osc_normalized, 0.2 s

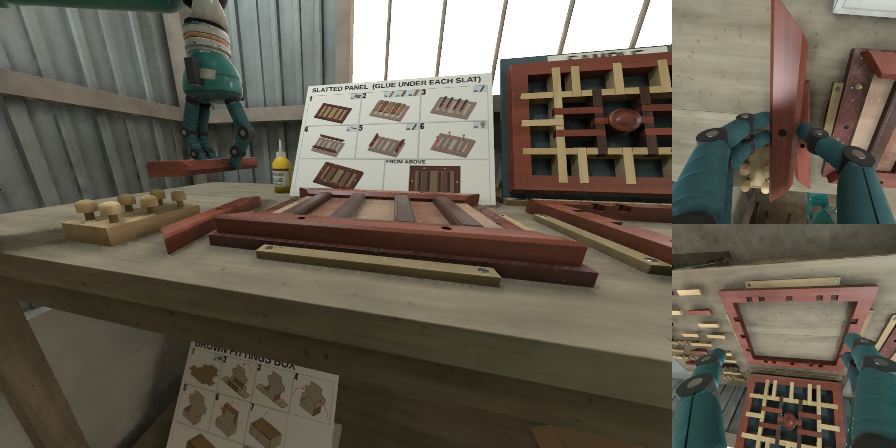R 370 -371 203, 29 -17 -94, 2 98 -17, 126, tips 0 -75 146, 12 74 147, -12 74 147. L 515 306 88, 1 3 -100, 3 -100 -3, 26, tips 0 23 145, 12 -21 146, -12 -21 146. Base. Head 14 17. Camera 181 23 96, 93 23 -30, 25 -97 0

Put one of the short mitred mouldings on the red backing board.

[0.000, 0.000, 0.000, 0.000, 0.000, 0.000, -1.00, 0.000, 0.000, 0.000, 0.000, 0.000, 0.000, 0.000, 0.000, 0.000, -0.082, -0.283, -0.035, 0.008, 0.000, -0.014, 0.82, 0.000, 0.000, 0.000, 0.000, 0.000, 0.000, 0.000, 0.000, 0.000, 0.000, 0.000, 0.000, 0.000, 0.000]
